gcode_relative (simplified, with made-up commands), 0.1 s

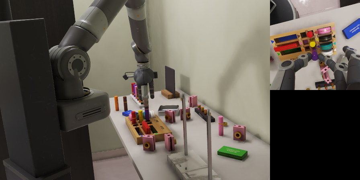R 585 198 135, 4 4 -100, 72 70 5, 15, tips 0 -21 175, 30 95 176, 0 18 177, -30 99 175. Base. Camera -485 -940 593, 64 73 -24, 73 -67 -8

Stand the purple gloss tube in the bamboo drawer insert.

G91 G1 X0.1 Y-0.2 Z-3.4 A-0.5 B-0.2 C0.0 S0.7
